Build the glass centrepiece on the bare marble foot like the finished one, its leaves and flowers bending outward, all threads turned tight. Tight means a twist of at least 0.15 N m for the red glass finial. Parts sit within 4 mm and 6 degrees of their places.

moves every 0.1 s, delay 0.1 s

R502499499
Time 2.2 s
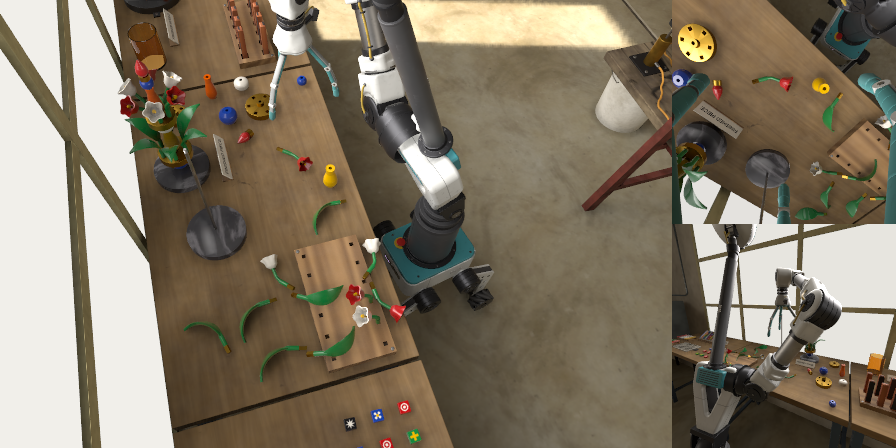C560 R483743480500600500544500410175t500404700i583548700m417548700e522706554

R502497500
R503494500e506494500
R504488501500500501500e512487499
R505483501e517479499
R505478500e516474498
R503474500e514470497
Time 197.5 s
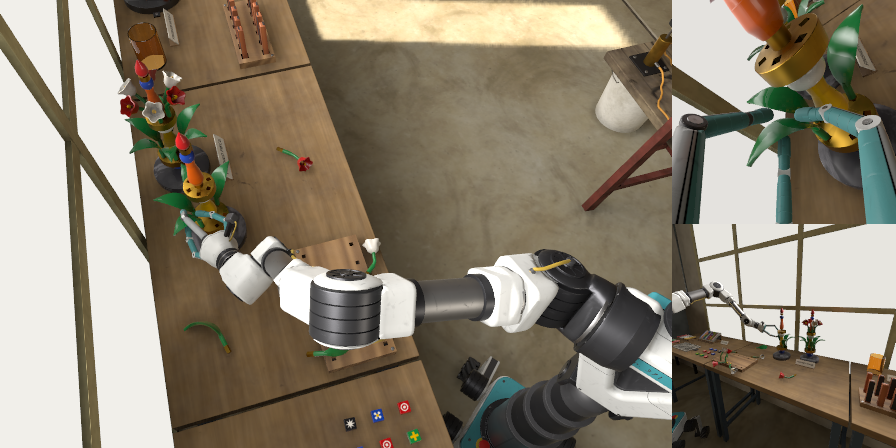C560 R421775409443538572548587492028t500480699i517510699m483510699e511679316

R522485474498501499500
R524485469496502498500t500499500i501500500m499500500
R520494461488506493500
R513506454480510488500
R504519446474511485500
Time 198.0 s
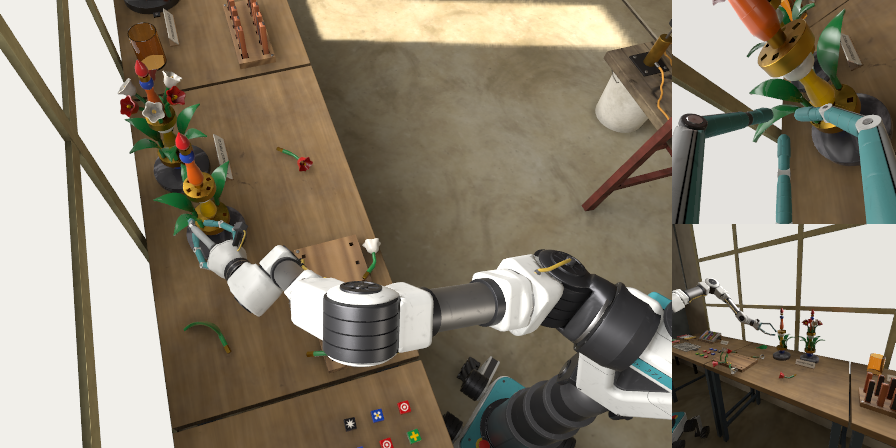C560 R428772399445543572550586486029t500479699i518510699m482510699e517671307

R496529440472510484500
R492535437473508483500
R493538437475506482500
R496538441477505481500
R500537447478504481500
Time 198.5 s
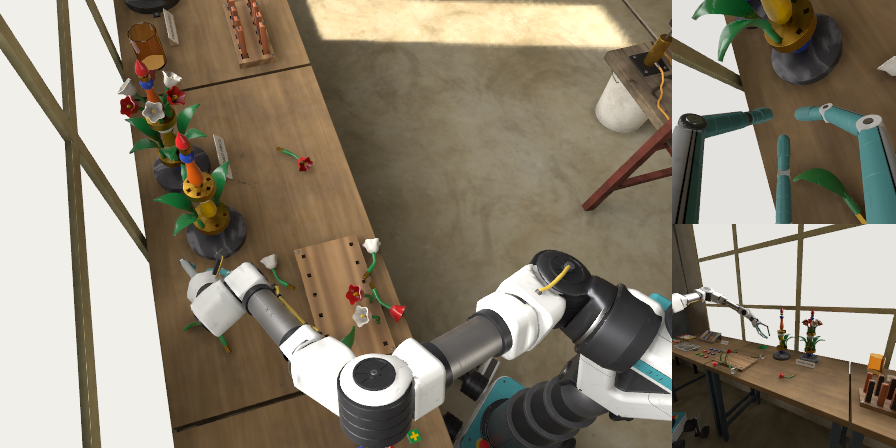C560 R428784376466575557561563453029t500479699i518510699m482510699e521689286

R502533457481503482500
R503529468484502484500
R503519481489501489500
hold
hold
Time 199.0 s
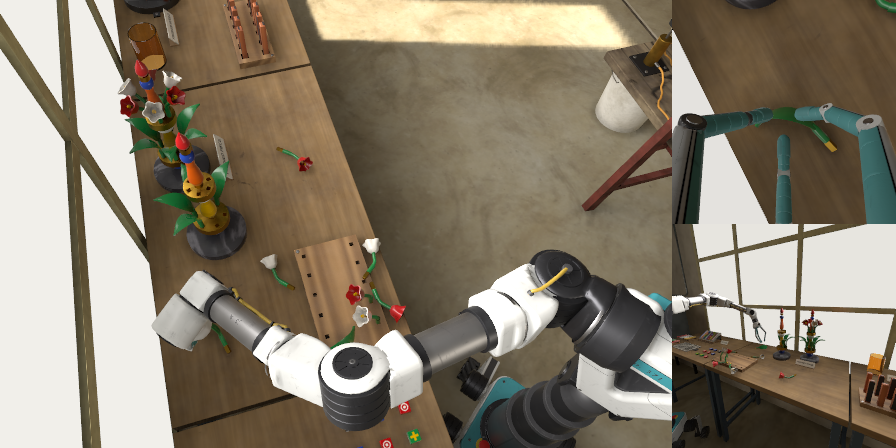C560 R429801354492594533571529436029t500479699i518510699m482510699e514697294

hold
hold
R501507503
R500515506
R500523509
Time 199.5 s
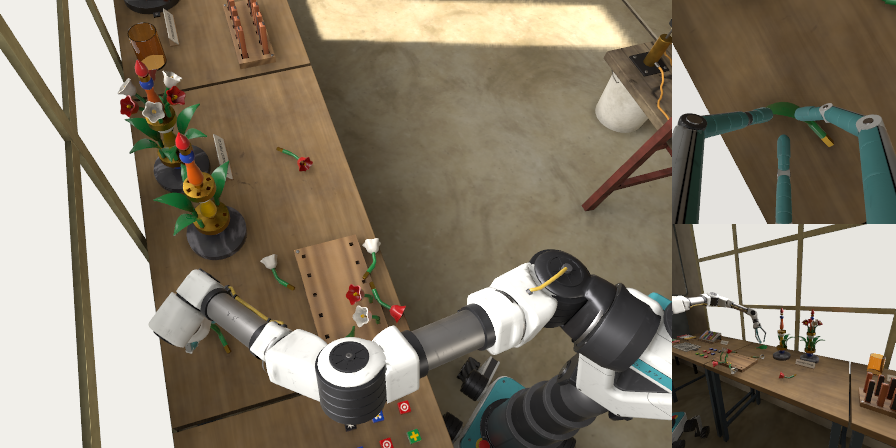C560 R429802353494595531572526435029t500479699i518510699m482510699e514698296

R499524509
R500522508
R501517507
R501511504
hold
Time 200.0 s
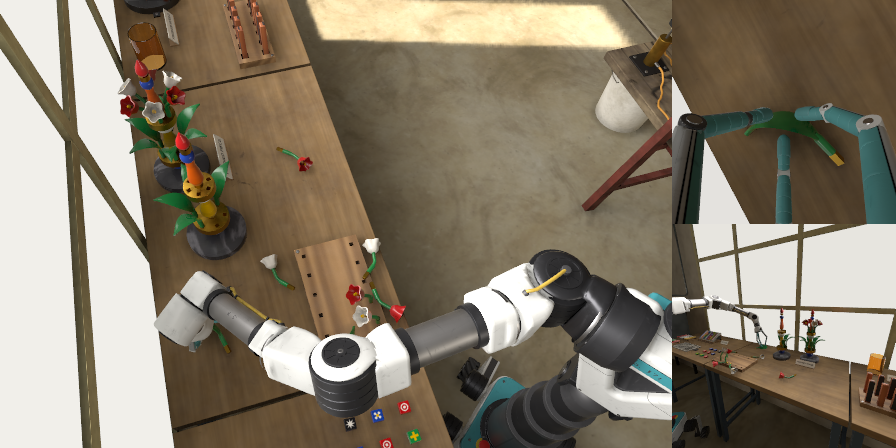C560 R429812357494595531572526435029t500479699i518510699m482510699e511704299

hold
Rt500503500i498499500m502499500
Rt500505500i496498500m504498500
Rm504498500
Rt500505500i496498500m504498500
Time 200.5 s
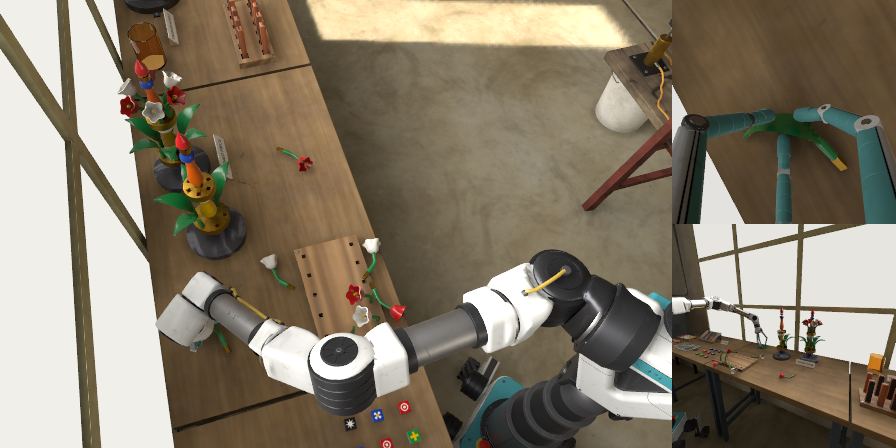C560 R428814357494595531572526435025t500482699i517509699m483510699e511705300

Rt500505500i496498500m504498500
Rt500505500i496498500m504498500
Rt500505500i496498500m504498500
Rt500501500i496498500m504497500
Rt500499500i496498500m500499500
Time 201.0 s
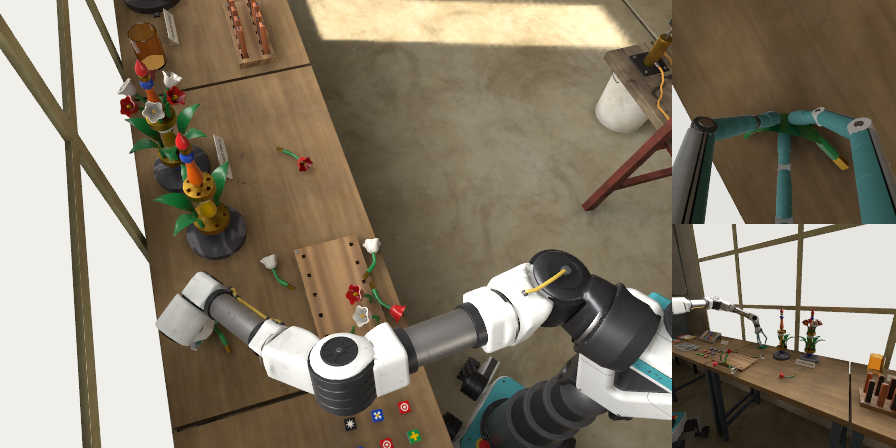C560 R428814357494595531572526435012t500488700i511506699m488507700e511705300

Rt500501499i499500500m501499499
Rt500510497i492496497m510494496
Rt500516494i483491492m520489491
Rt500519492i477487488m526485488
Rt500516493i480491490m526484487
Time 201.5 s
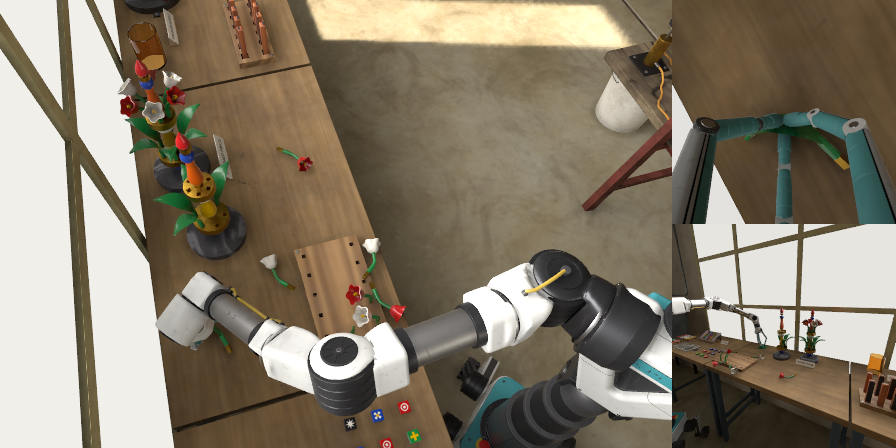C560 R428814357494595531572526435005t500492698i506502698m489507699e511705300

Rt500514495i481491491m525483488
hold
hold
R502487500
R503476501500498500500
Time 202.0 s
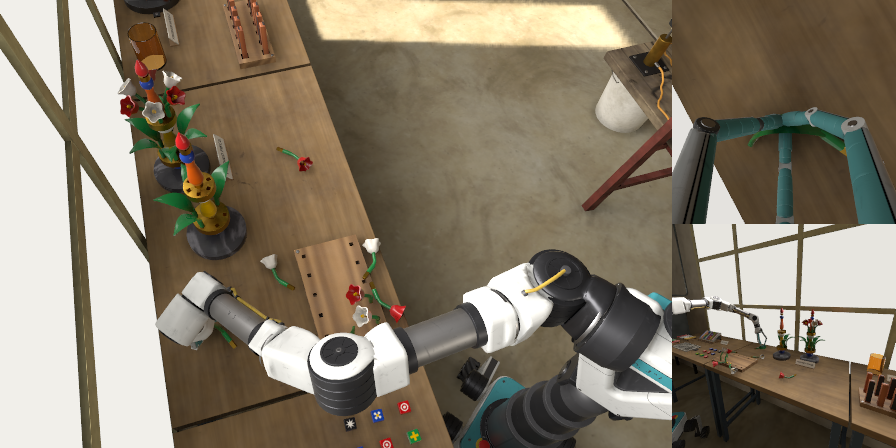C560 R428814358494595531572526435003t500493698i506499697m491507699e511705300

R508465504499488501500e503465502
R515461507497477501500
R523465507497467500500
R528473504497463499500t500515494m521481488
R530485499499461498500
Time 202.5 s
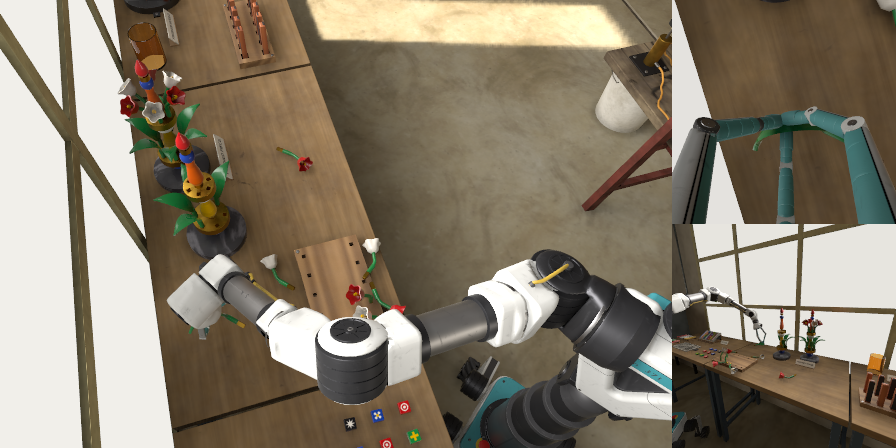C560 R431802359487595527583526451003t500493698i506498697m492508699e514687300

R529493494499460497500
R527500490500460497500
R525505486499460498500
R522510483499460499500
R519513480499459500500
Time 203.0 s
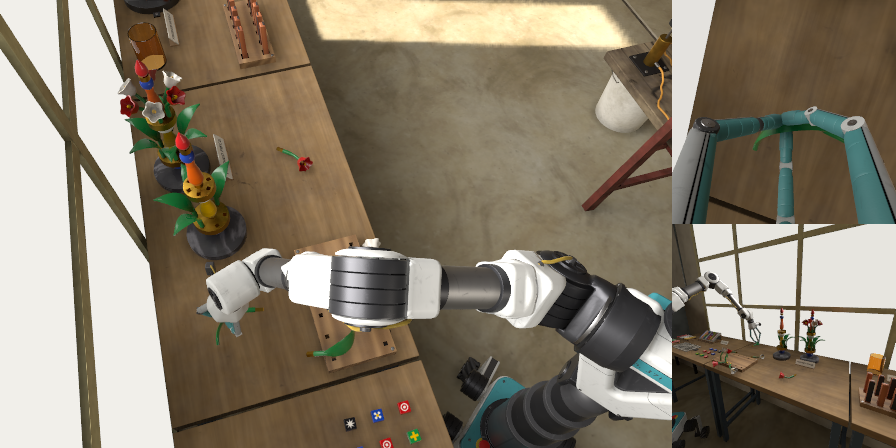C560 R443800355477596513597522510003t500493698i506498697m492508699e519663318

R517515477500459501500
R514517475500460503500m520480488
R510518477500463504500
R508518482499468505500
R505512489499479504500
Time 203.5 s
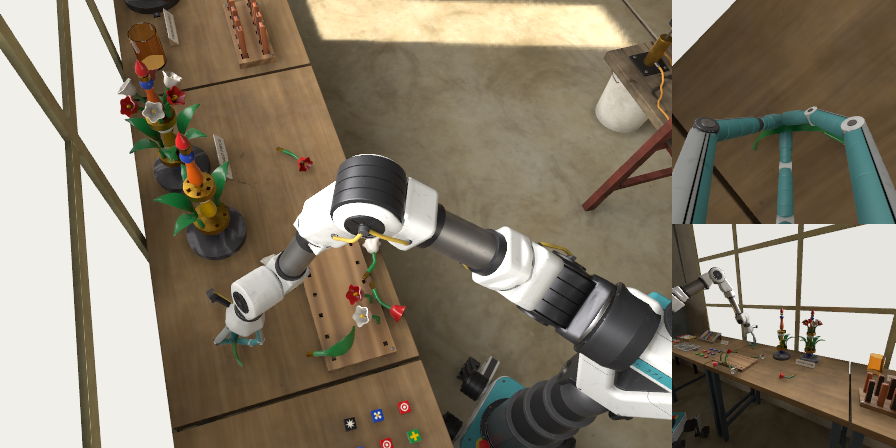C560 R448807345471596498575524562003t500493698i506498697m492507699e520659350

R503505494499489502500
hold
hold
hold
Rm520479488
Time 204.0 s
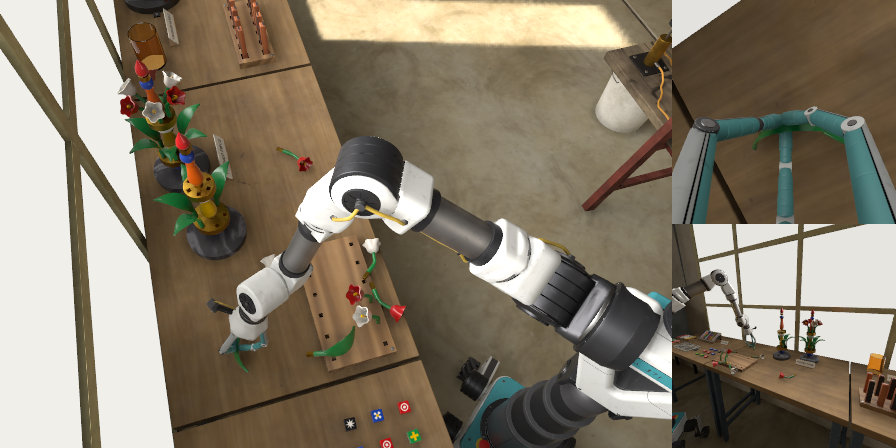C560 R448810342469595493565526572003t500493698i506498697m492507699e520663361

hold
hold
R501499501
R501499501501500501500
hold
R502498501
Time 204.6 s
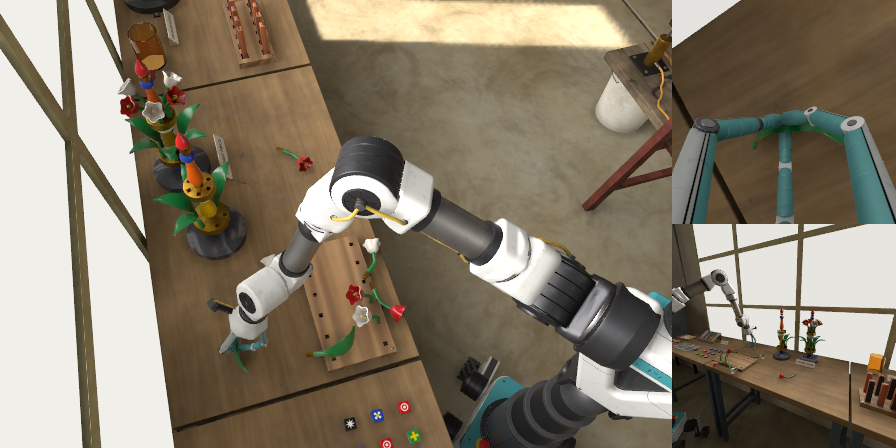C560 R448810342469595493565526571003t500493698i506498697m492507699e520663361

R502498500500500500500
hold
R502500500
R502503500
R502507501
R502509501
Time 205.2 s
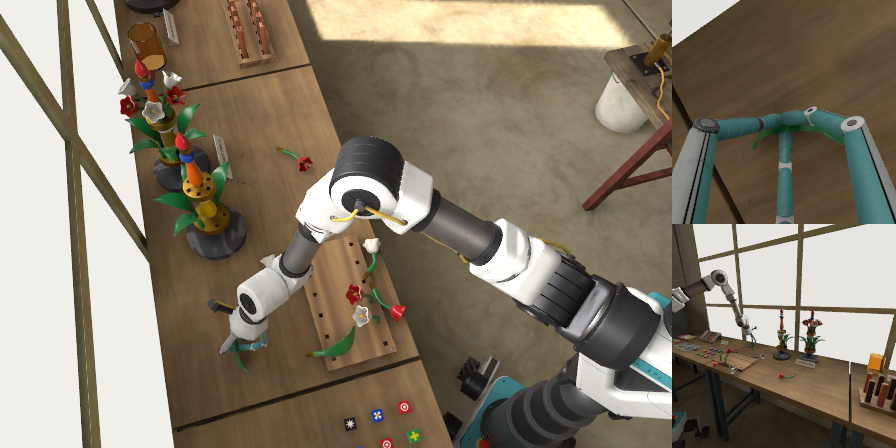C560 R448810342469595493565526572003t500493698i506498697m492507699e520663361

R501507500t500514495m520478488
R501503500
Rt500507498i490497496m510489495
R502499500t500501500i500501500m501501500
Rt500500499i501501500m500501500
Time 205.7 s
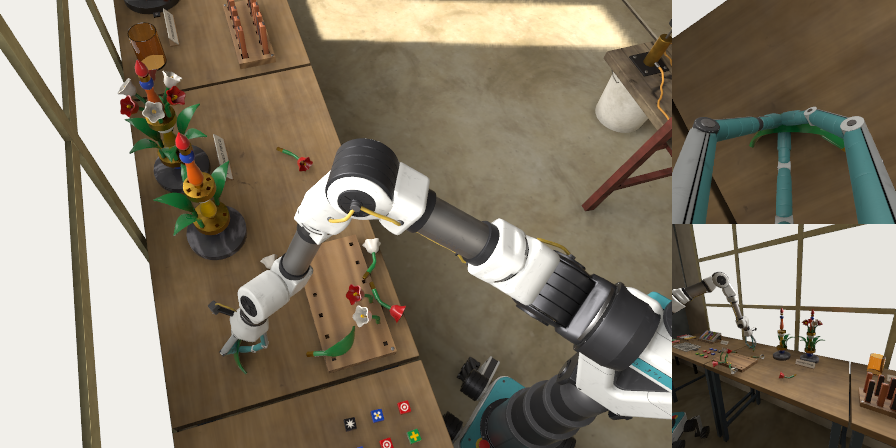C560 R448813342469595493565526572003t500492698i506498697m491506699e519666362

Rt500499500i502501500m499501500
Rt500498499m499500499
Rt500497500i502501500m499501499
Rt500491500i508507501m493503499
Rt500489501i510509501m492503500
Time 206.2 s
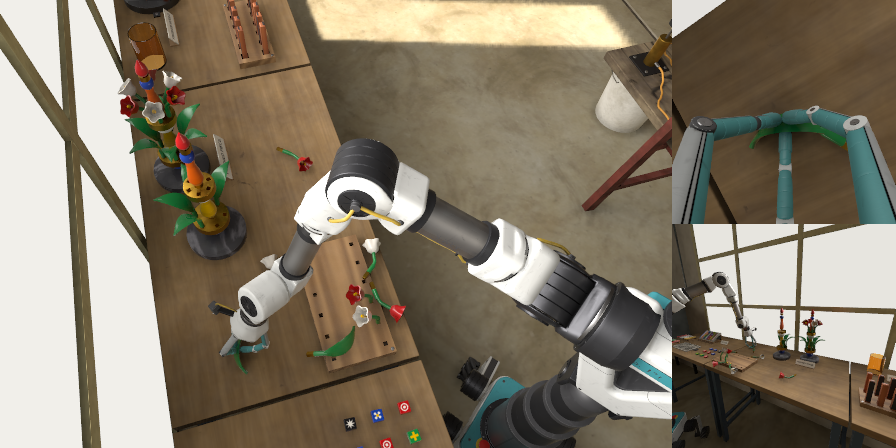C560 R448814342469595493565526572009t500490698i508500697m489508699e518666362

Rt500491501i509509502
Rm497501501
Ri502503501
hold
Rt500499500
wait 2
R506487501
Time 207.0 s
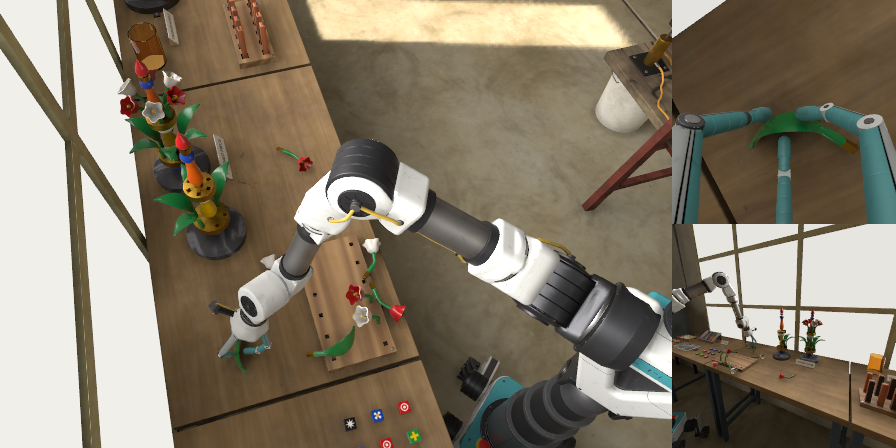C560 R448813342469595493565526572032t500478699i519511699m481512700e518666362

R509475502501500500500
R512465501506500502500
R511464498513499503500t500501500i499500500m501499500
R508471490523496506500t500503499i495497498m505496498
R505482481532493507500t500501500i499500500m501499500
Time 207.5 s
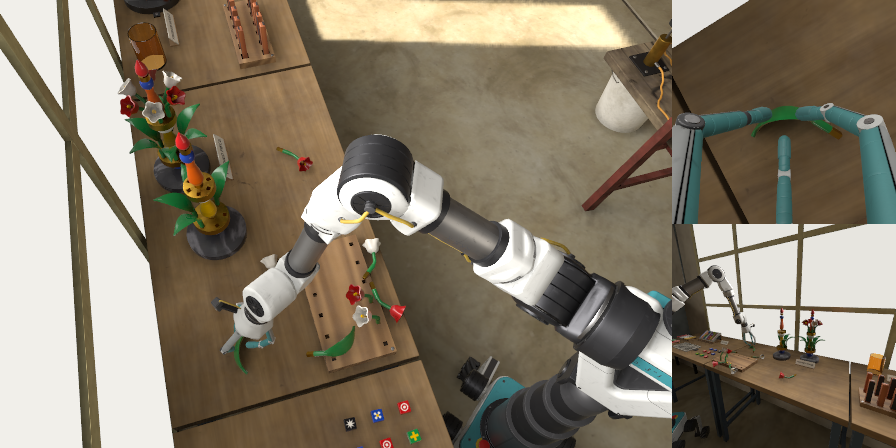C560 R451803343467594501564522574031t500478699i519511699m481511700e522657356

R506495472537489508500
R509507466538486507500t500499501e513535343
R514517467536483505500m499501500e522555356
R516522472533482503500i501500500e528566378
R513518482522487502500e523553420
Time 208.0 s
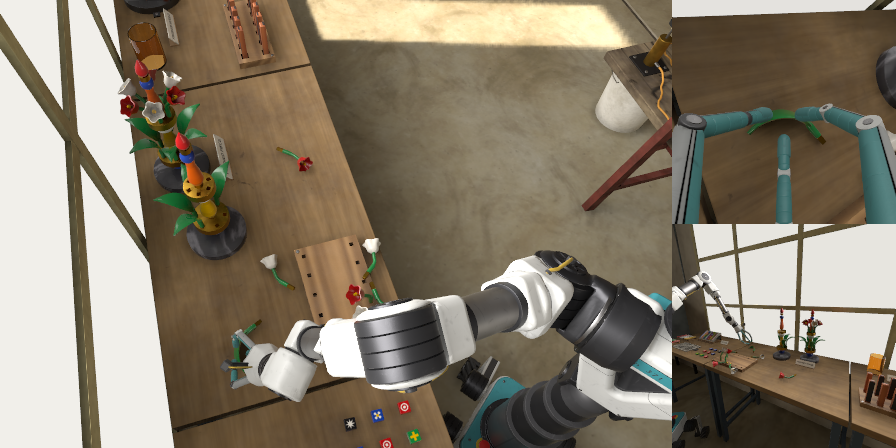C560 R453802334453579540548485586029t500478699i518511699m482511699e528660298

R507510491511493501500e512531461
Re502513489
hold
R501499502500500500500
R500499501
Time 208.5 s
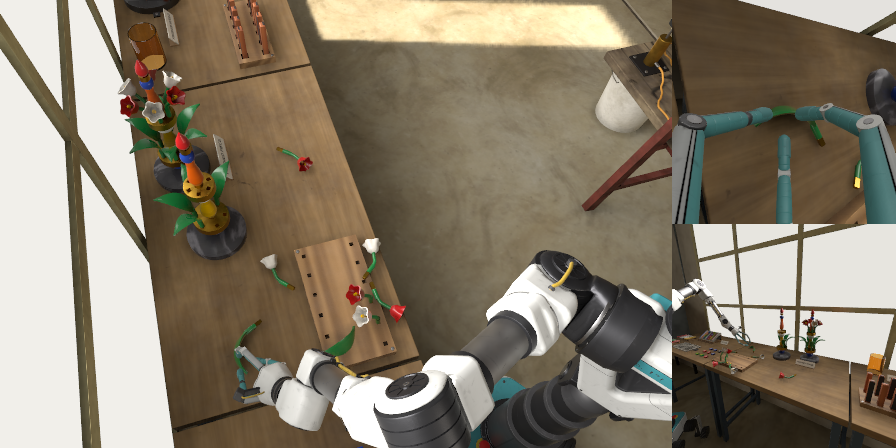C560 R455806331449572546540473587030t500478700i519511699m482511699e534673278

R497504505
R493510509
R489516513
R487518514
R488516512e481518514
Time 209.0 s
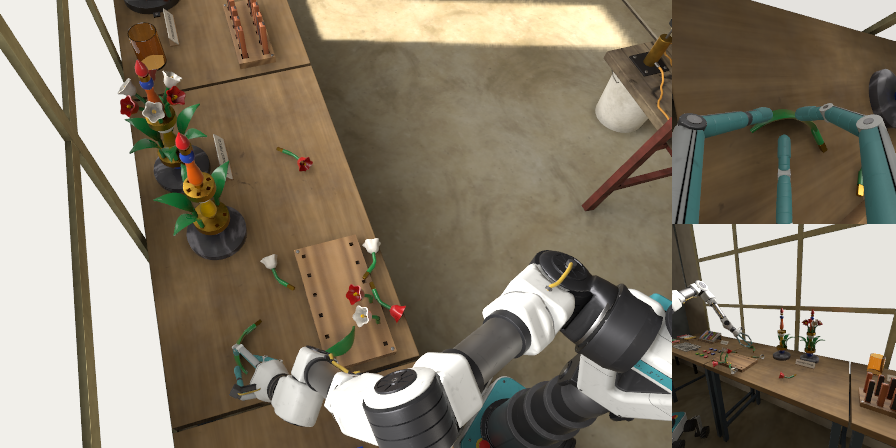C560 R452810334449572547540472587030t500479700i519511699m482511699e531676279

R491513510e484514513
R495507506e489511509
Re494507504
hold
Rt500503500i498499500m502499500
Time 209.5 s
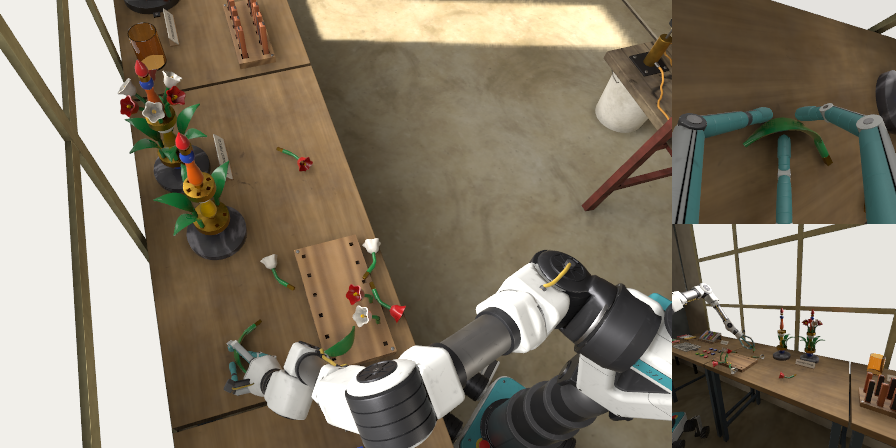C560 R448815337449572547540472587030t500479700i519511699m482511699e526681283

Rt500505500i496498500m504498500
Rt500505500
Rt500505500i496498500m504498500
Rt500505500i496498500m504498500
Rt500505500i496498500m504497500
